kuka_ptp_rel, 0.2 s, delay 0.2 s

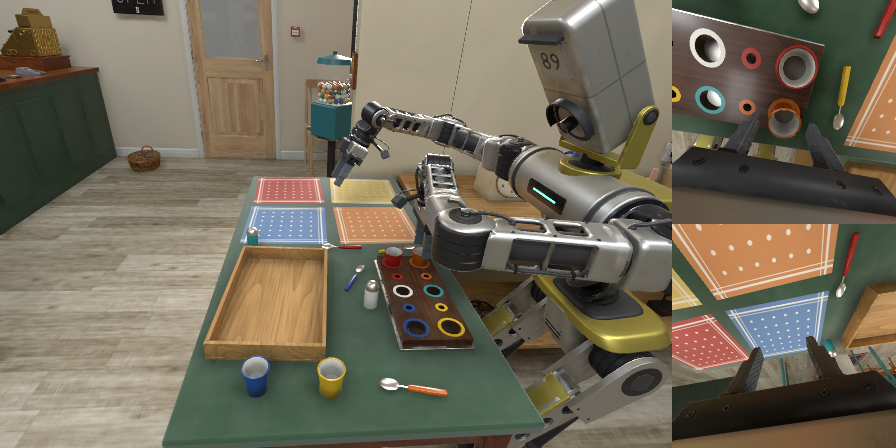R joints 85 79 -72 105 -99 78 -155, 485 -397 160, 47 2 -88, -3 100 0, 60. L joints 87 -11 -87 93 87 -94 102, 286 -140 73, 0 0 -100, -4 -100 0, 64. Torso joints 284. Base. Camera 589 629 543, -9 -88 -46, -100 8 4

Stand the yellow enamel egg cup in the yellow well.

R: PTP_REL {A1 -0.02, A2 0.06, A3 0.00, A4 0.00, A5 0.03, A6 -0.05, A7 -0.04}
L: PTP_REL {A1 0.74, A2 5.32, A3 1.71, A4 2.25, A5 1.29, A6 -1.73, A7 -2.65}
